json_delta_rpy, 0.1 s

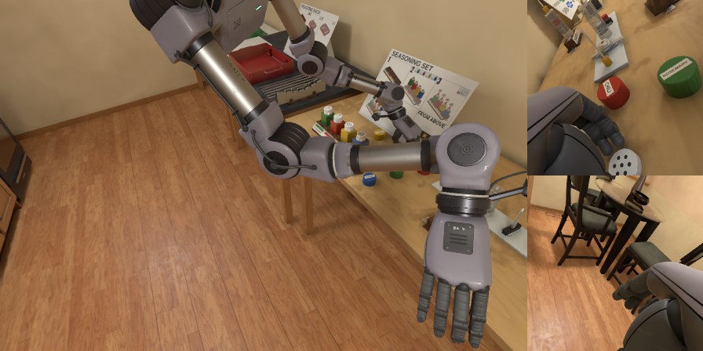R 576 -420 323, 13 -4 -99, -2 -100 3, 96, tips 15 -12 123, 26 105 124, 5 106 125, -16 106 122, -40 102 103. L 479 347 18, 0 0 -100, -86 50 0, 38, tips 15 -19 124, 23 -73 125, 5 -72 125, -11 -40 66, -27 -38 59. Base. Camera 447 -735 809, -36 67 -64, 92 37 -13

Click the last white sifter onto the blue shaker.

{"left": {"position": {"x": 0.2, "y": -0.1, "z": -1.1}, "grip": 0.32, "thumb": {"thumb_x": 0.0, "thumb_y": -1.2, "thumb_z": 0.0}, "index": {"index_x": -0.1, "index_y": 1.5, "index_z": 0.0}, "middle": {"middle_x": 0.0, "middle_y": 1.5, "middle_z": 0.0}}}
